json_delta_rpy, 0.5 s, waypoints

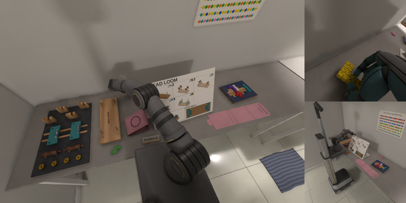R 610 144 27, 21 5 -98, 24 -97 0, 7, tips 15 24 90, 15 52 92, 5 37 55. Base. Camera 11 142 724, 56 -14 -82, -25 -97 0

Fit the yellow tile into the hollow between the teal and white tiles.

{"arm": {"position": {"x": -36.9, "y": -9.8, "z": 133.9}, "grip": 0.00, "thumb": {"thumb_x": 0.5, "thumb_y": 4.8, "thumb_z": -2.2}, "index": {"index_x": 0.9, "index_y": -5.8, "index_z": -2.6}, "middle": {"middle_x": 0.0, "middle_y": 0.5, "middle_z": -1.6}}, "base": {"forward": 0.0, "left": -0.1, "turn_left": 0.0}}
